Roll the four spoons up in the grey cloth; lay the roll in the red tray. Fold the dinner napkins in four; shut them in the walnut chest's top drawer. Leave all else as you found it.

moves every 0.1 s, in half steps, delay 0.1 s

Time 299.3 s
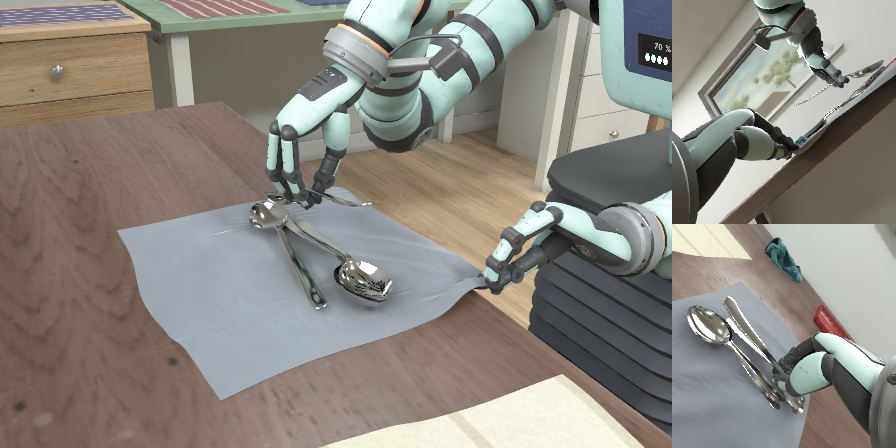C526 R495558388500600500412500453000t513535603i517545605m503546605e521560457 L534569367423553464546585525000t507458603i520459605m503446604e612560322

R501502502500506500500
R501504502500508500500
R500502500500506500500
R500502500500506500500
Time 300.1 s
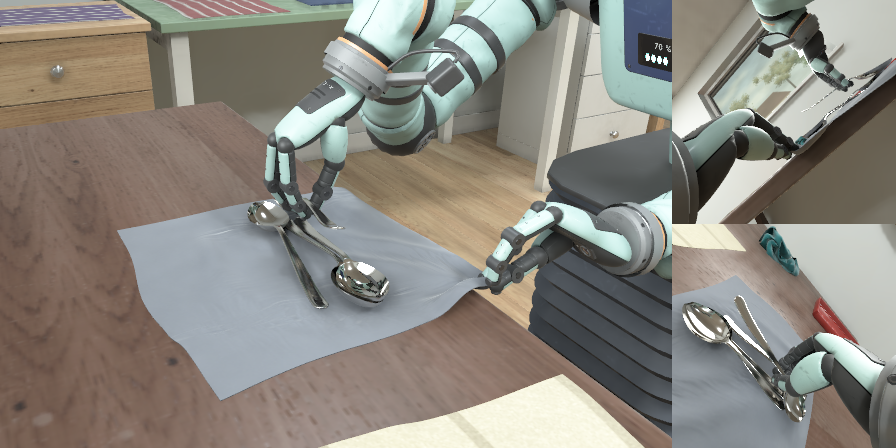C526 R494561387500600500409500459000t513535603i517545605m503545605e522561456 L534569367423553464546585525000t507458603i520459605m503446604e612560322

R503504501t500501501
R503504501t500501500i500498500m500499500
R501504502t501505498i500496498m500500499
R501502502t501509496i500494497m501499498
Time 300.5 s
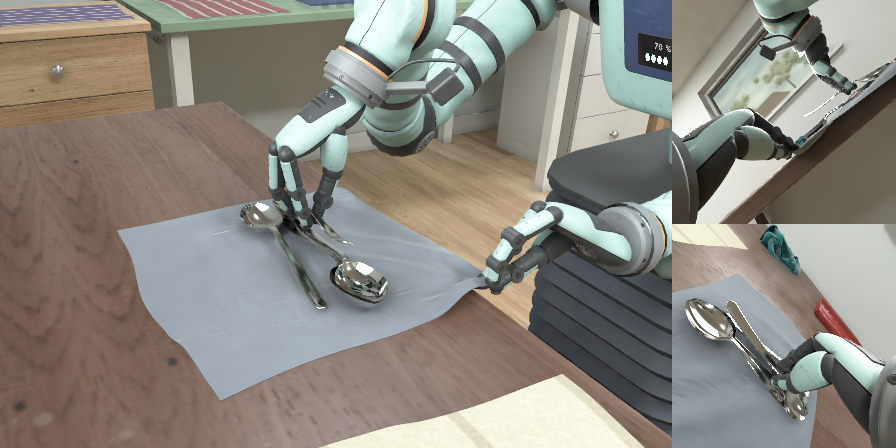C526 R494563387500600500409500459000t512533605i517545606m503543605e522562457 L534569367423553464546585525000t507458603i520459605m503446604e612560322

Rt501511496i500494497
Rt501509496
Rt501509497i499493497m500498499
hold
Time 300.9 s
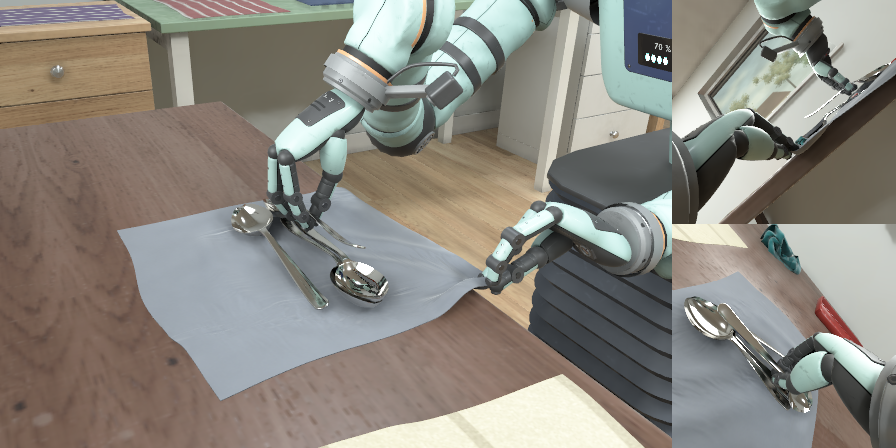C526 R494564387500600500409500459000t513537603i518543605m504542604e522562458 L534569367423553464546585525000t507458603i520459605m503446604e612560322

Rt501506498i499495498
Rt500502499i500498499m500499500
Rt500499500i500501500m500501500
Rt500499500i500502500m500502500
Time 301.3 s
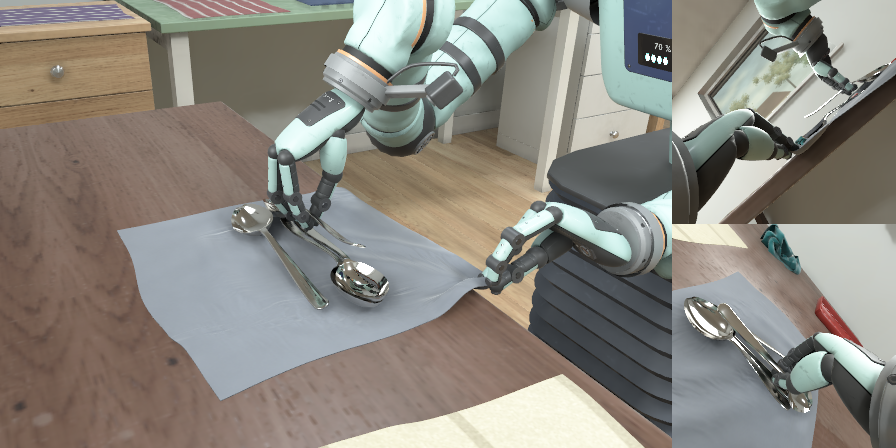C526 R494564387500600500409500459000t512536604i518544605m504542604e522562458 L534569367423553464546585525000t507458603i520459605m503446604e612560322

Rt500495500i500505500m500506500
Rt500489500i500510500m500510500
Rt500489501m500511501
hold
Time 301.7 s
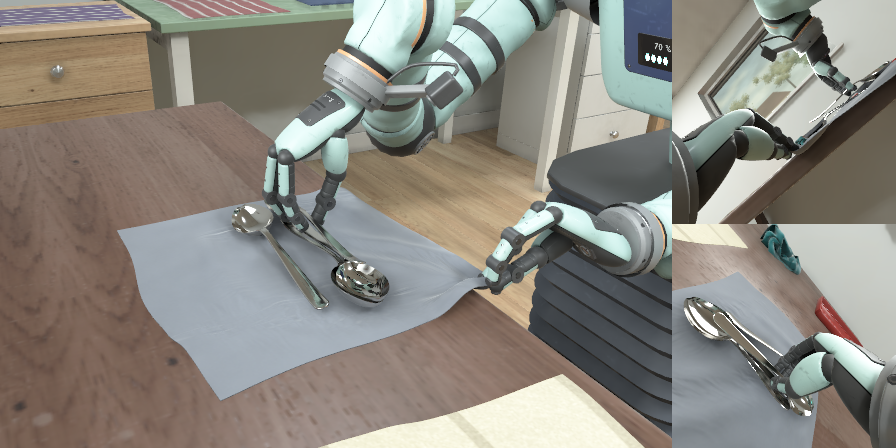C526 R494564387500600500409500459009t512529604i518551605m504550604e522562458 L534569367423553464546585525000t507458603i520459605m503446604e612560322

hold
Ri500502500
R501498502i500501500
hold
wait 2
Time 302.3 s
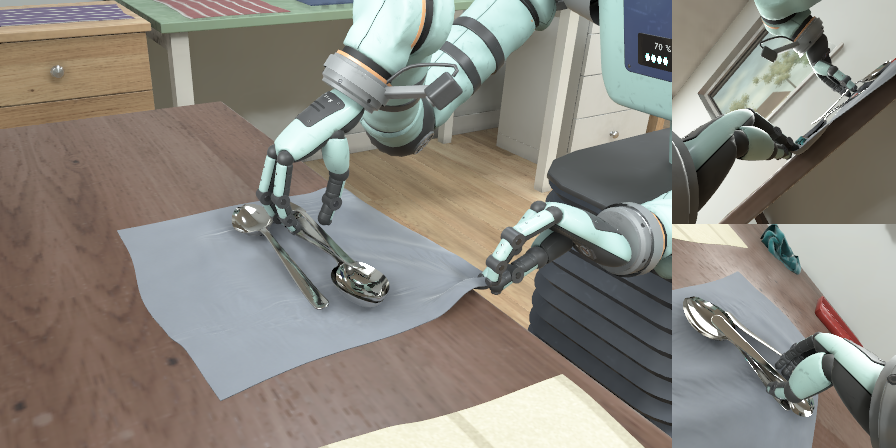C526 R494564387500600500409500459019t512523605i518555605m504555605e522562458 L534569367423553464546585525000t507458603i520459605m503446604e612560322

R501498502
hold
R501498502
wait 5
R503492501
R503486501
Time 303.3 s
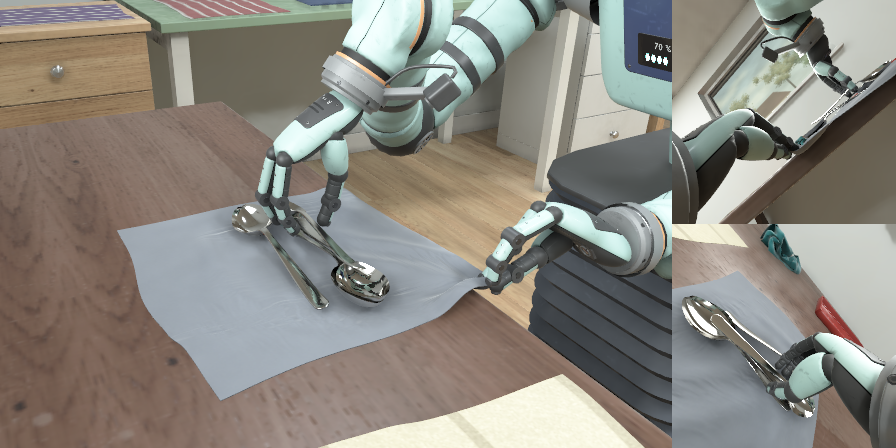C526 R494564387500600500409500459020t512523605i518555605m504555605e521562458 L534569367423553464546585525000t507458603i520459605m503446604e612560322

R503480501
R501476502501498502500
R498476501500496500500
R495480498500496500500
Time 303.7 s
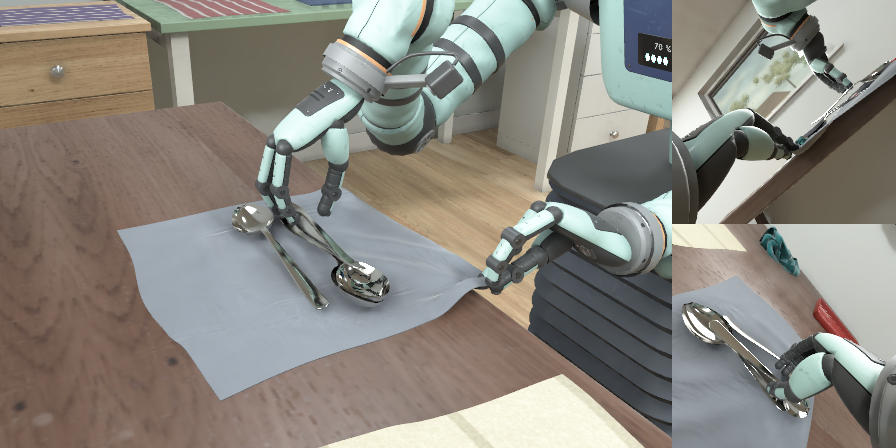C526 R494561387500600500409500458020t512523605i518555605m504555605e522561456 L534569367423552464546585525000t507458603i520459605m503446604e612560322

R489488493500496500500
R486494490500496500500
R483496489498496501500
R483496489498496501500
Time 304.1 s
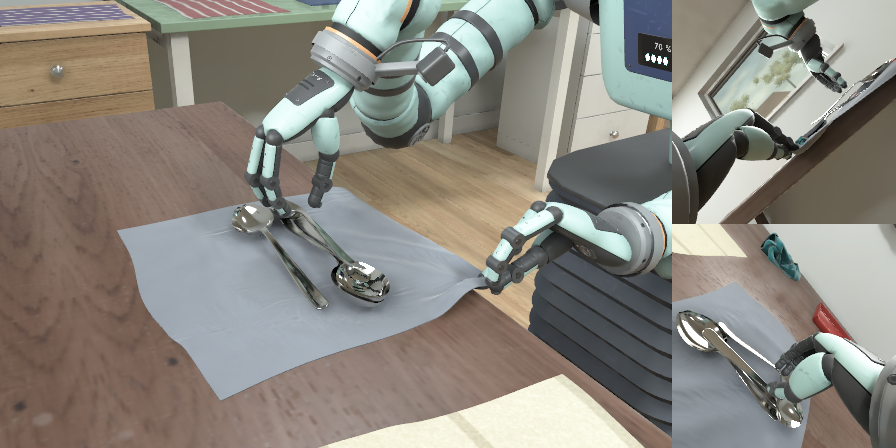C526 R491559385500600501411501455020t512523605i518555605m504555605e520558455 L534569367423553464546585525000t507458603i520459605m503446604e612560322

R483496489500494500500
R481496490
R487496492498498501500
R492496496498498501500
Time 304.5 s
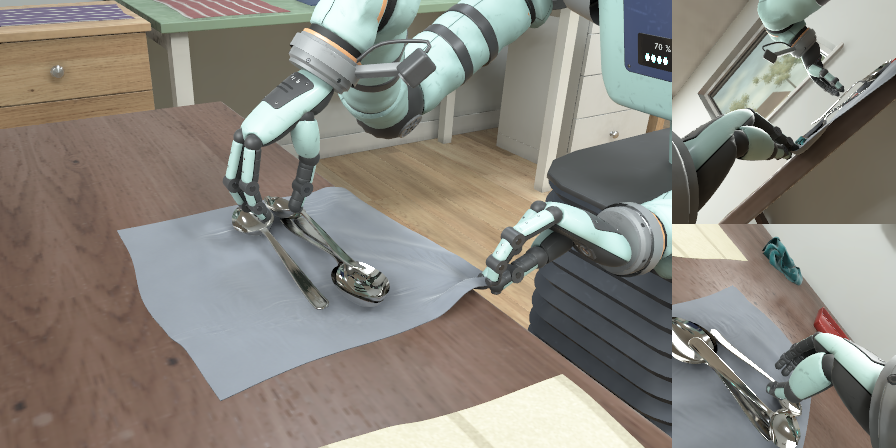C526 R487559382500600501412501452020t512523605i518555605m504555605e517555455 L534569367423553464546585525000t507458603i520459605m503446604e612560322

R497496499
hold
hold
hold
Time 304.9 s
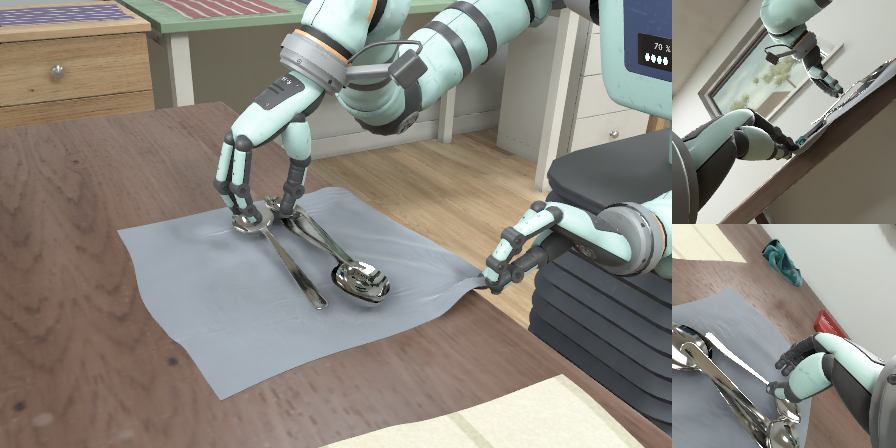C526 R486559381500600500412500452020t512523605i518555605m504555605e517554455 L534569367423553464546585525000t507458603i520459605m503446604e612560322

R499498504
R499502504
R500506506
R499508509
R498508507
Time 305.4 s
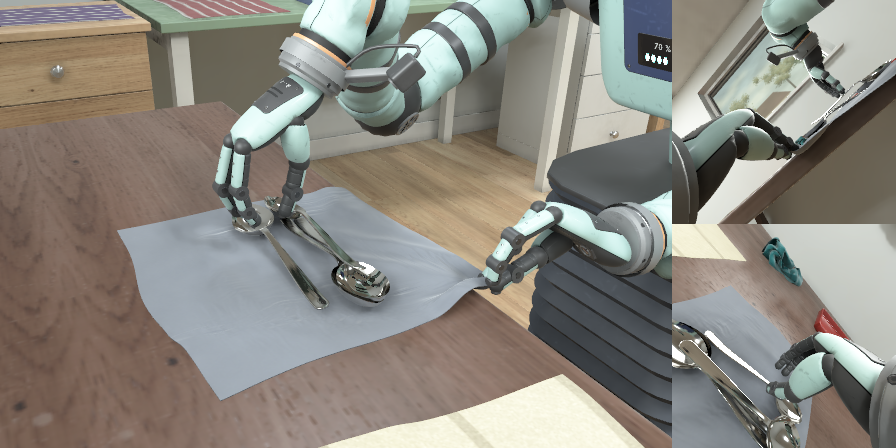C526 R485560382500600500412500452020t512523605i518555605m504555605e516555456 L534569367423553464546585525000t507458603i520459605m503446604e612560322

R498508507
R499510504
R501510504
R501510504
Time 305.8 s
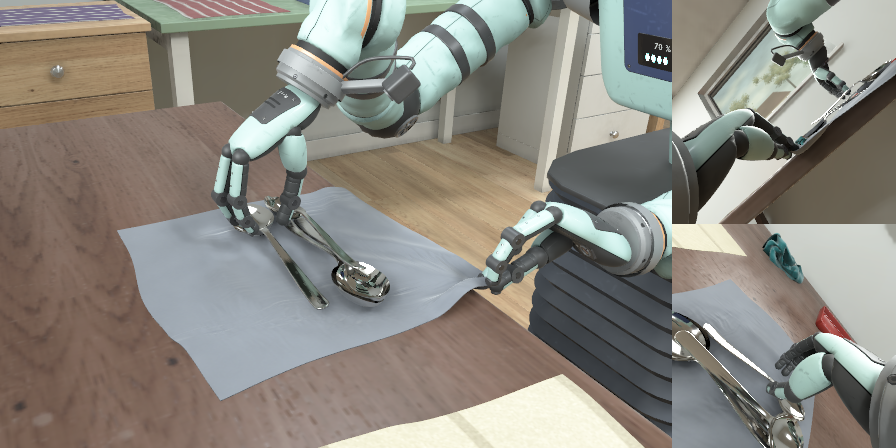C526 R485562383500600500413500452020t512523605i518555605m504555605e517556458 L534569367423553464546585525000t507458603i520459605m503446604e612560322

R501510502
R501508502
R501504502
hold
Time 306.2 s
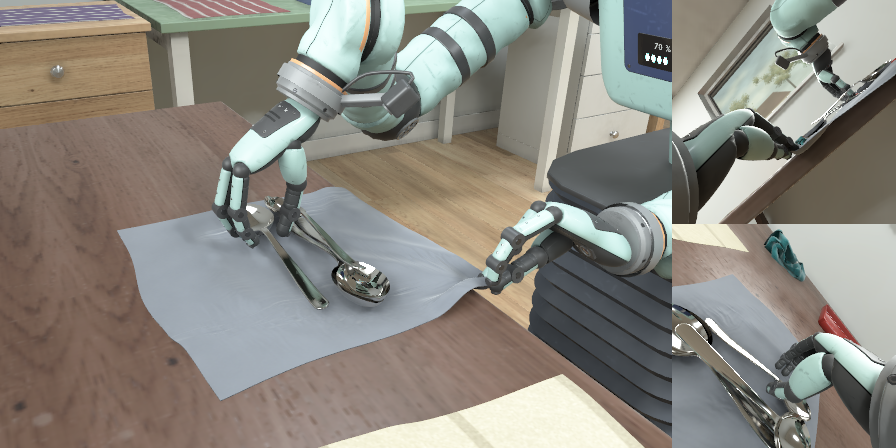C526 R485565383500600500413500452020t512523605i518555605m504555605e517557459 L534569367423553464546585525000t507458603i520459605m503446604e612560322

hold
hold
Rt500506500i500496500m500495500
hold
Rt500506500i500496500m500495500
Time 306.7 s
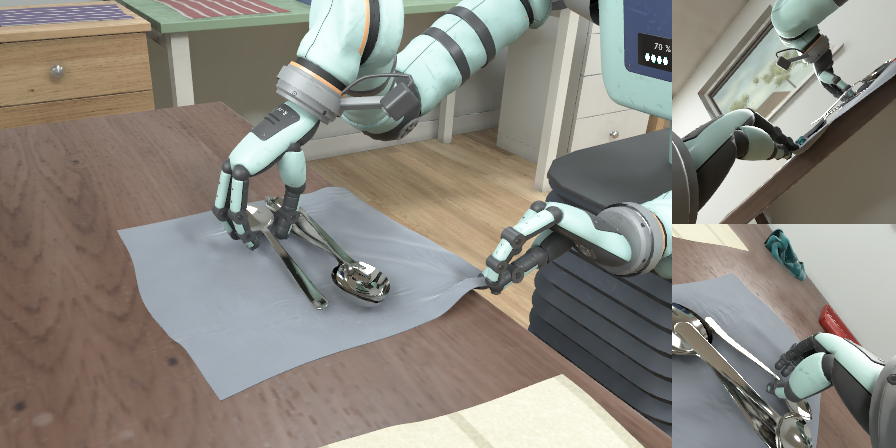C526 R485566383500600500412500452015t512526605i518554605m504553605e517557459 L534569367423553464546585525000t507458603i520459605m503446604e612560322

Rt500506500i500495500m500495500
Rt500505500m500495500
Rt500505500i500495500m500495500
Rt500502500i500495500m500499500
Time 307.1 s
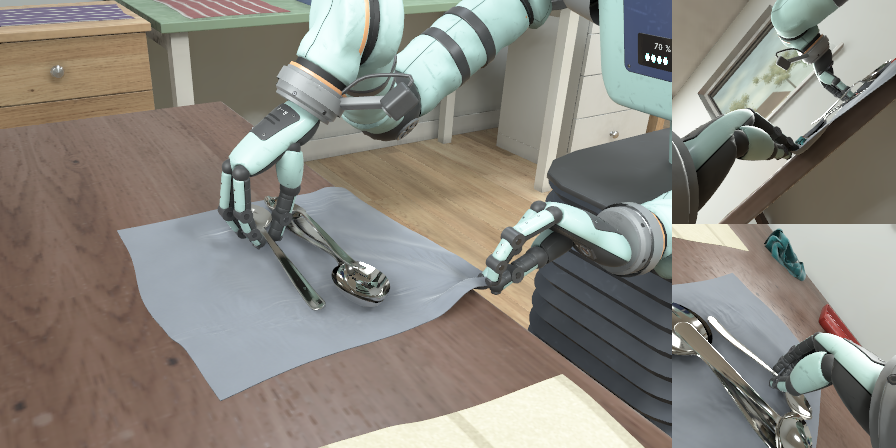C526 R485566383500600500412500452004t512532605i518549605m504548606e517557459 L534569367423553464546585525000t507458603i520459605m503446604e612560322

Rt500503499i500497500m500499499
Rt501507498i499498499m500498499
Rt501511496i499496498m500496498
Rt502514495i499494497m500495498
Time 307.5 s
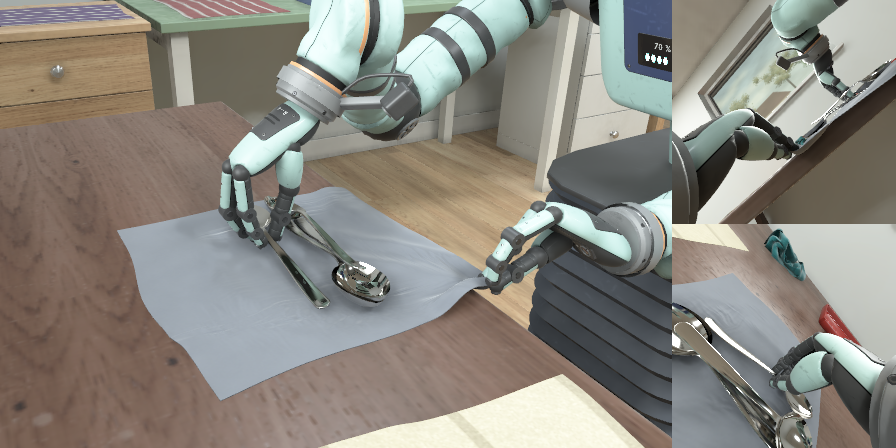C526 R485566383500600500412500452003t512532605i518547606m504547606e517557459 L534569367423553464546585525000t507458603i520459605m503446604e612560322

Rt501512496
Ri500494497m500496498
Ri500495498m500498499
hold
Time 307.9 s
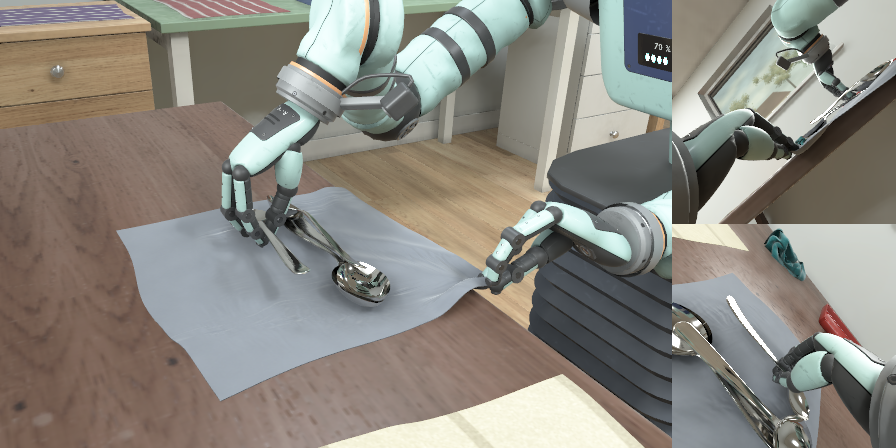C526 R485566383500600500412500452000t512539603i518546604m503544604e517557459 L534569367423553464546585525000t507458603i520459605m503446604e612560322

hold
hold
hold
hold
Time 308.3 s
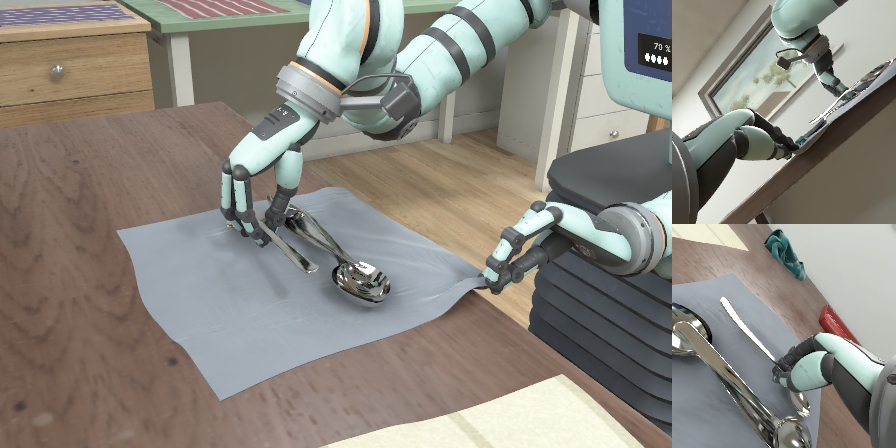C526 R485566383500600500412500452000t512539603i518546605m503544604e517557459 L534569367423553464546585525000t507458603i520459605m503446604e612560322

hold
R503494503
R503492503
R501488502e492490501
R501484502
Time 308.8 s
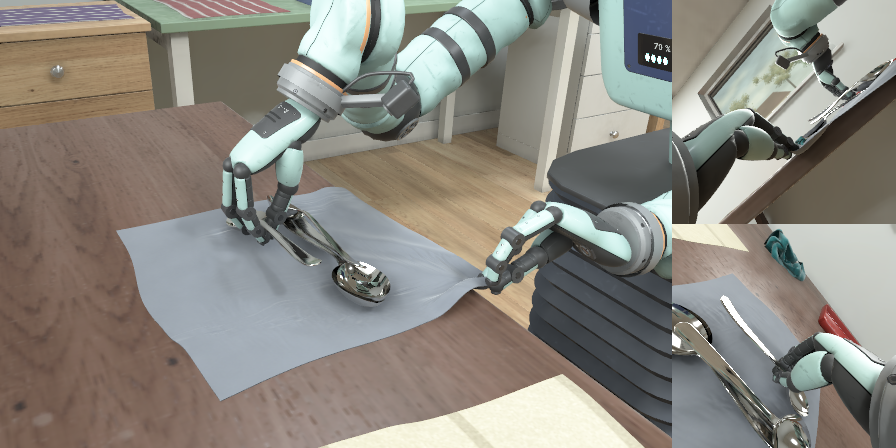C526 R485565383500600500412500452000t512539603i518546605m503544604e517557459 L534569367423553464546585525000t507458603i520459605m503446604e612560322

R503484501
R503484501t501505498i500496499
R503484501t501502499i500498499m500499500
R503484501t501500500i500499500m500500501
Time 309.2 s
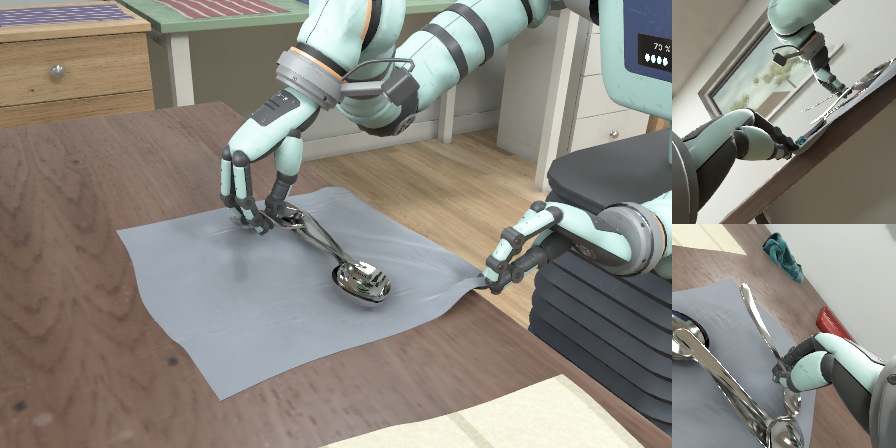C526 R485562383500600500412500452000t512539603i518546605m503544604e516555458 L534569367423552464546585525000t507458603i520459605m503446604e612560322

R501484502t501501500
R501484502
R503484501i499497499m500499499
R503484501
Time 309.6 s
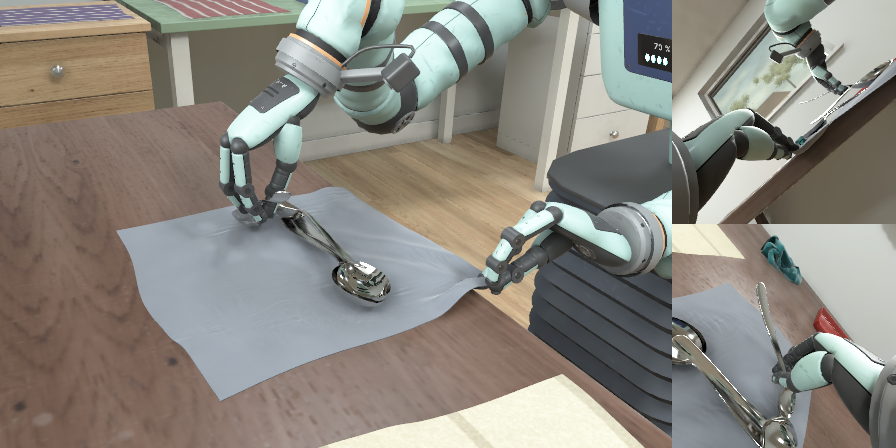C526 R485559383500600500412500452000t513538604i518546605m503544605e516554457 L534569367423553464546585525000t507458603i520459605m503446604e612560322

R501488504
R501490504
hold
hold
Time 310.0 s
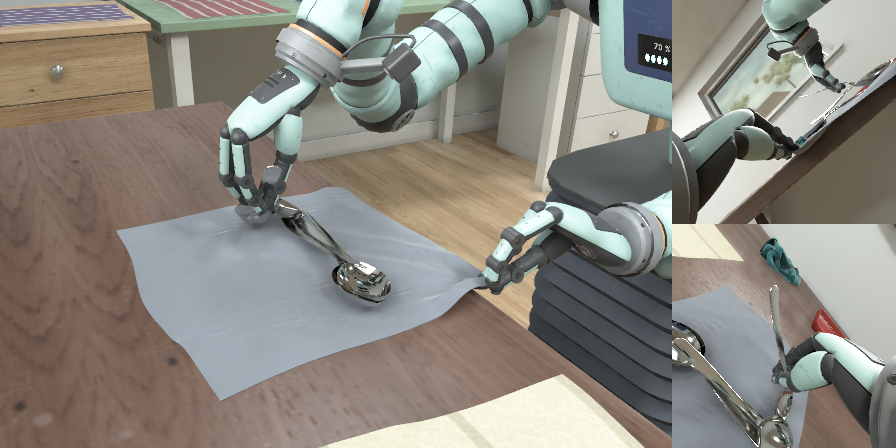C526 R485558383500600500413500452000t513538604i517546605m503544605e515554457 L534569367423553464546585525000t507458603i520459605m503446604e612560322

hold
R503500501
R502502499
R502506499
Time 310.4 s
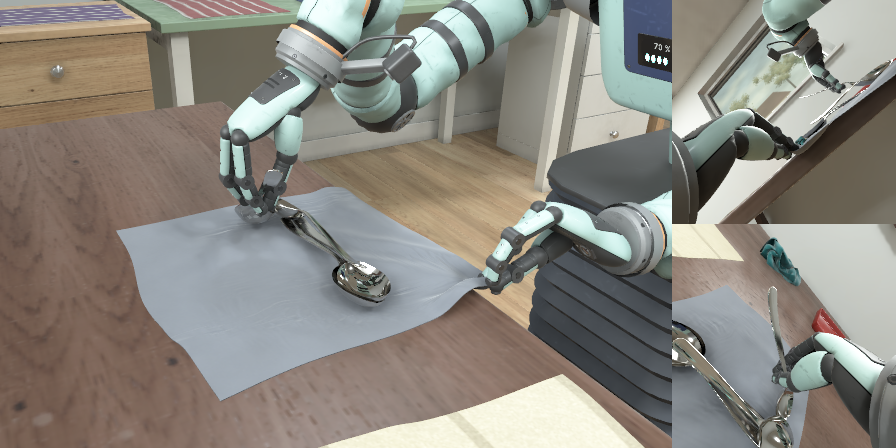C526 R485558383500600500412500452000t513538604i517546605m503544605e515554457 L534569367423553464546585525000t507458603i520459605m503446604e612560322

R504510499
R504510499
R502510499t501503499
R503512501
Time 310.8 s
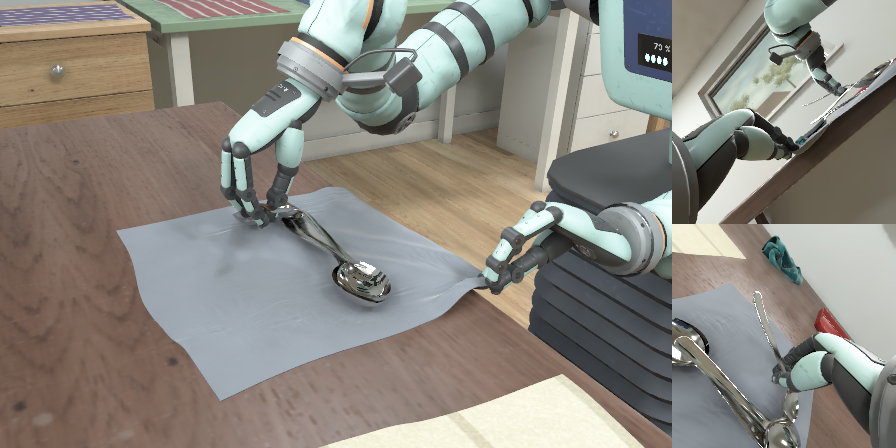C526 R485561382500600500412500452000t513538604i517546605m503544605e516554457 L534569367423553464546585525000t507458603i520459605m503446604e612560322

R503512501i500497499
R502510499m500499500
R502510499t501504499
R504508501
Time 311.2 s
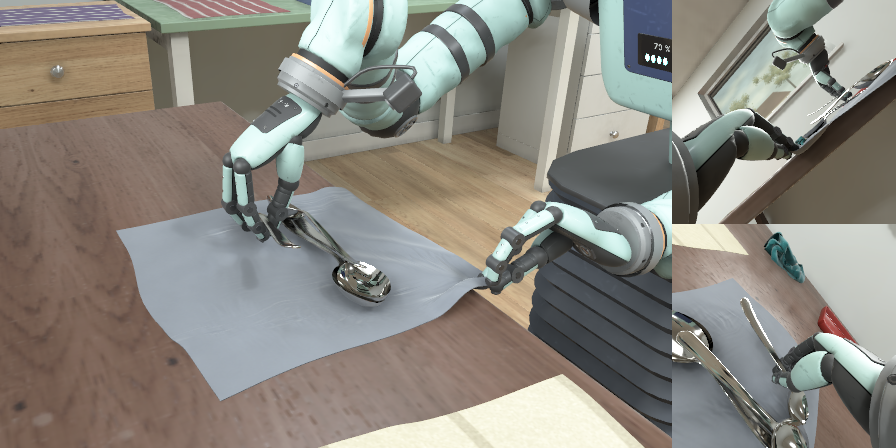C526 R485564382500600500412500452000t513538604i517546605m503544605e516556458 L534569367423553464546585525000t507458603i520459605m503446604e612560322

R503504501i500496499
Rt501504498
Rt501505498m500498499
hold
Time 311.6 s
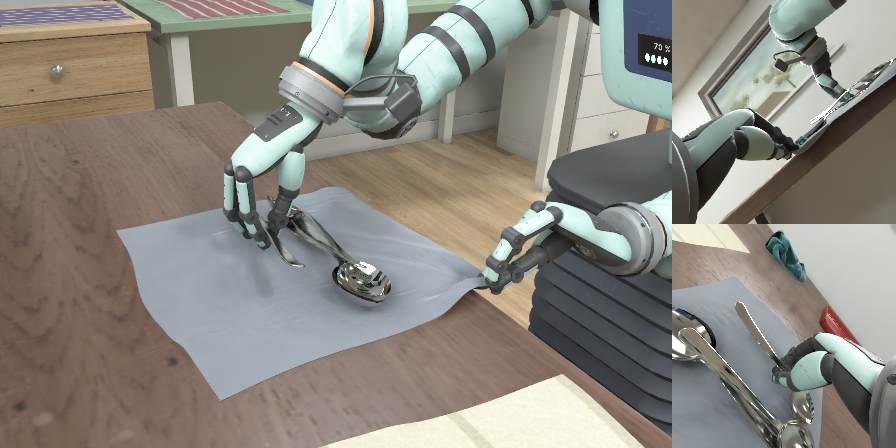C526 R485565382500600500412500452000t513538604i518546605m503544605e517556458 L534569367423553464546585525000t507458603i520459605m503446604e612560322

Ri499495498
Rt501504499i500496499
Rt500501500i500499500m501500500
Rt500499500i500501500m500501500
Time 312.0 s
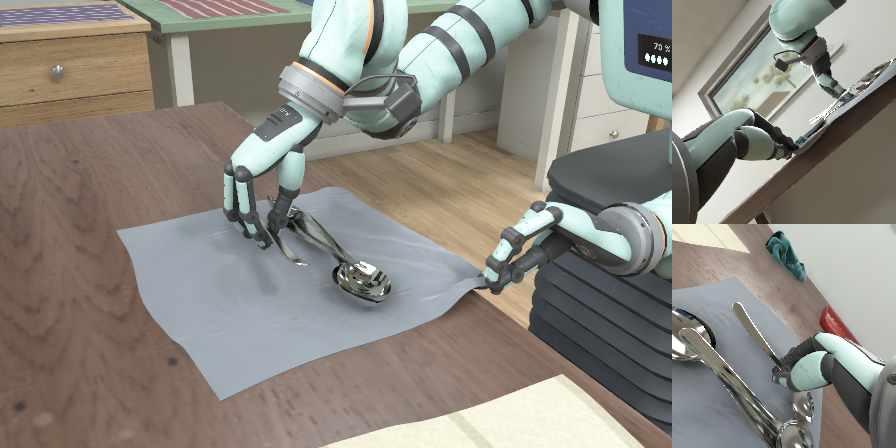C526 R485565382500600500412500452000t513538604i518546605m503543605e517556458 L534569367423553464546585525000t507458603i520459605m503446604e612560322

Rt500499500i500502500m500502500
Rt500498500i500502500m499502500
Rt500495500i500504500m500505500
Rt500488500i500509499m500510500
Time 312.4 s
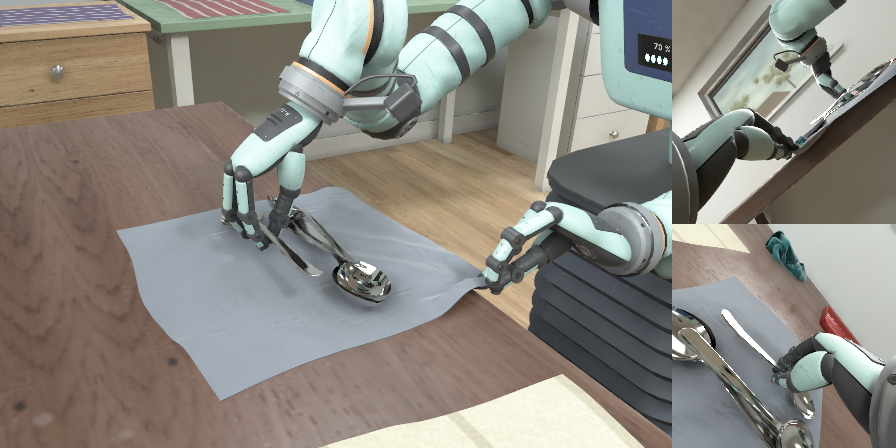C526 R485565382500600500412500452000t512536604i518548606m503545605e517556458 L534569367423553464546585525000t507458603i520459605m503446604e612560322

Rt500488501i500508500
Ri500505500m500507501
Rt500495500
hold
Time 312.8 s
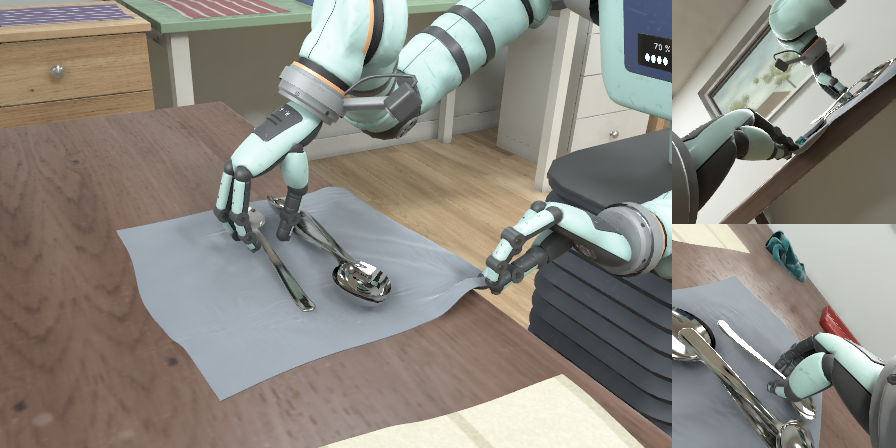C526 R485565382500600500412500452018t512525605i518556605m503555605e517556458 L534569367423553464546585525000t507458603i520459605m503446604e612560322

hold
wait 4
R501498502
R497498503500502500500
R495498504500504500500
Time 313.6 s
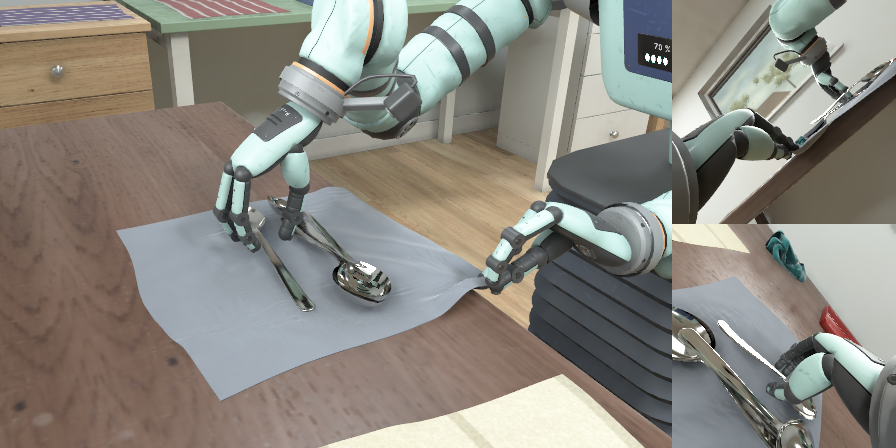C526 R485565382500600500413500452020t512523604i518556605m503556606e517556458 L534569367423553464546585525000t507458603i520459605m503446604e612560322

R494496506500504500500
R494498508
R494498508500502500500
R495498510
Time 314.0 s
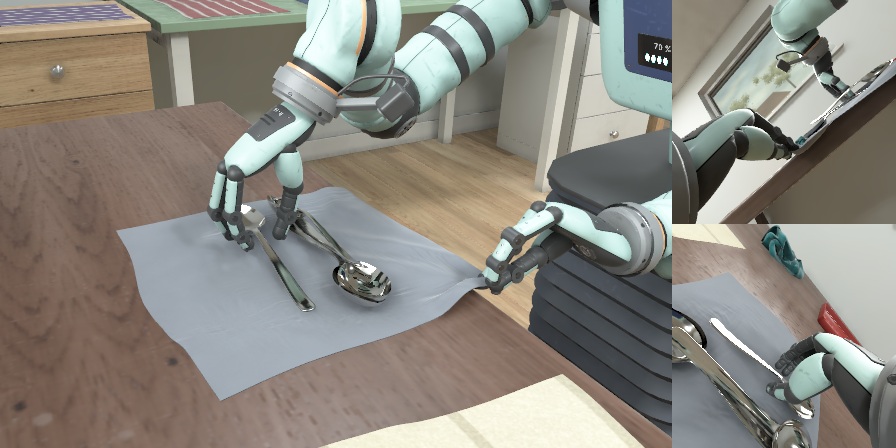C526 R483566383500600500411500454020t512523604i518556605m503556606e516556459 L534569367423553464546585525000t507458603i520459605m503446604e612560322

R495498510
R497498510
R498498507
hold
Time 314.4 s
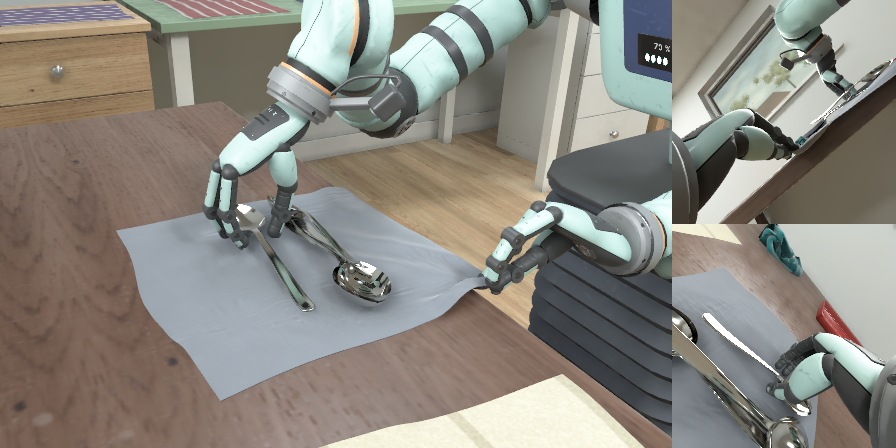C526 R482566384500600500411500454020t512523604i518556605m503556606e516557460 L534569367423553464546585525000t507458603i520459605m503446604e612560322

hold
hold
Rt500504500i500495500m500494500
hold
Rt500504500i500495500m500494499
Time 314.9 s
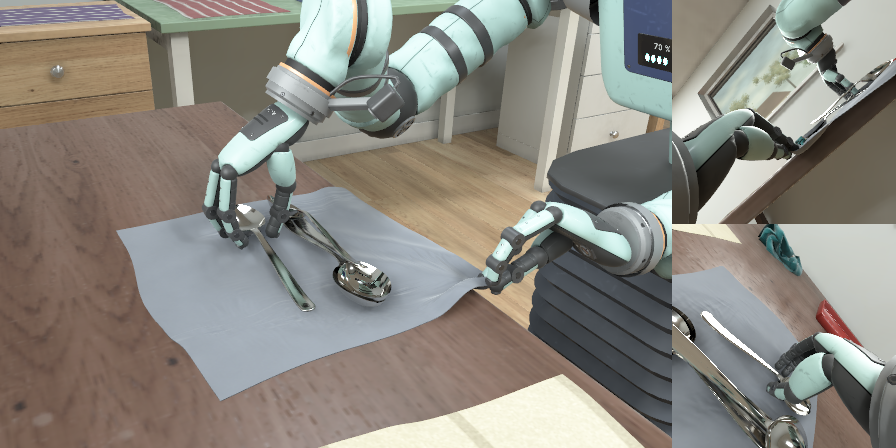C526 R482566385500600500411500454017t512525604i518554605m503553606e516557460 L534569367423553464546585525000t507458603i520459605m503446604e612560322

Rt500504500i500495500m500494499
Ri500495500m500494500
Rt500504500i500494500
Rt500504500i500494500m500495500
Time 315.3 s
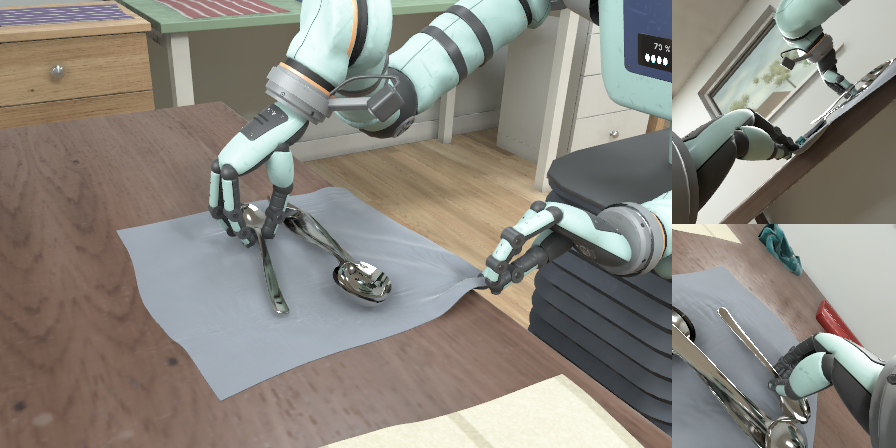C526 R482566385500600500411500454006t513529604i518548606m503546606e516557460 L534569367423553464546585525000t507458603i520459605m503446604e612560322

Rt500504500i500495499
Rt500503499i499497499m501499499
Rt501507498i499496498m501498499
Rt501507497
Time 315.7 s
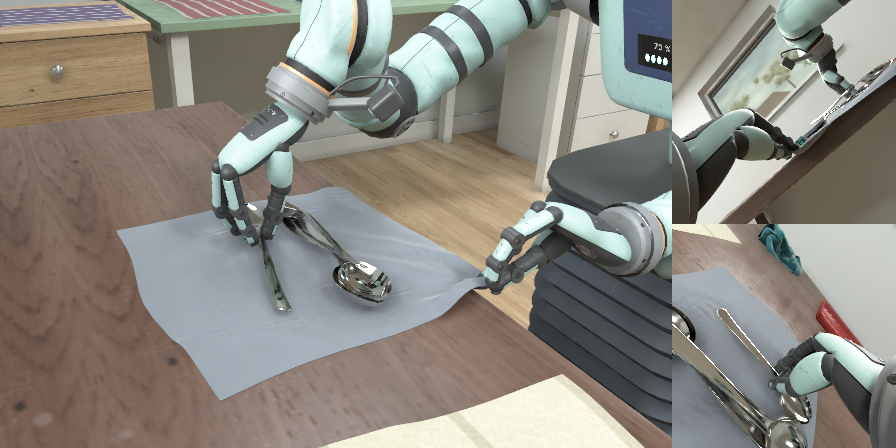C526 R482566385500600500411500454002t512530605i518544606m503544605e516557460 L534569367423553464546585525000t507458603i520459605m503446604e612560322

Rt501508498i500495499m500497499
Rt501506498i500496499m500497499
Ri500496498
hold
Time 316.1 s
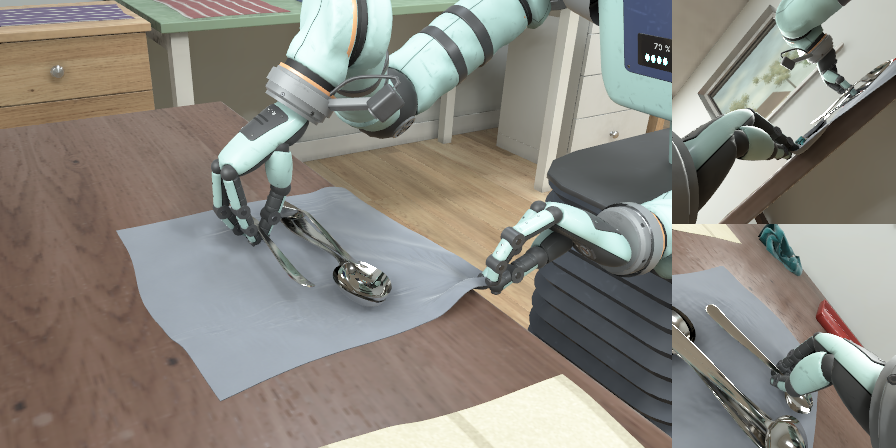C526 R482566385500600500411500454000t513534604i518543605m504542605e516557460 L534569367423553464546585525000t507458603i520459605m503446604e612560322

hold
hold
hold
R503494501
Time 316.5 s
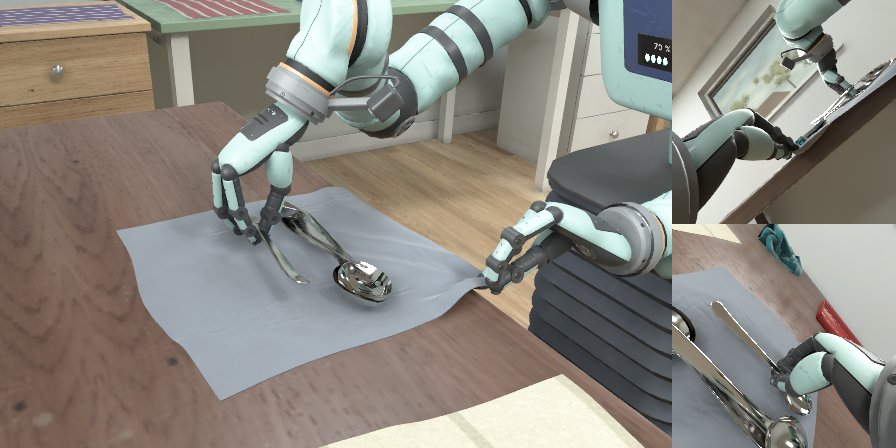C526 R482566385500600500411500454000t513534603i518542604m504541605e516557460 L534569367423553464546585525000t507458603i520459605m503446604e612560322

R503492501
R501488502
R501486504
R503486503
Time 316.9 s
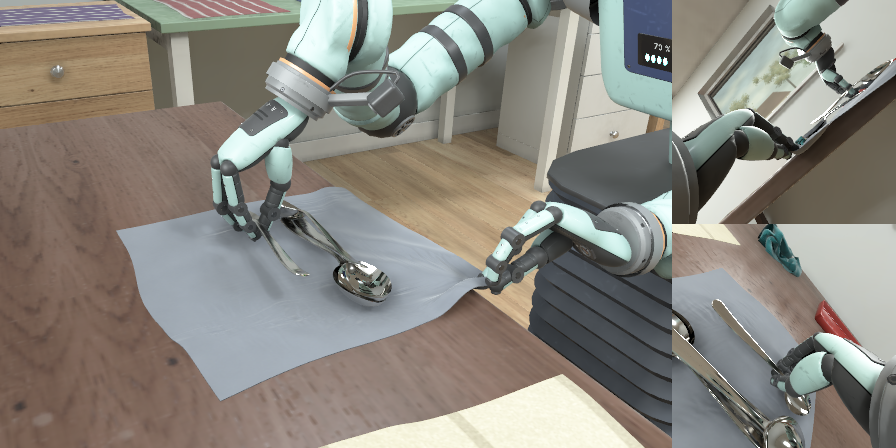C526 R482565385500600500411500454000t513534603i518542604m504541605e516556460 L534569367423553464546585525000t507458603i520459605m503446604e612560322

R503484501
R503484501
R501484502
R501484502
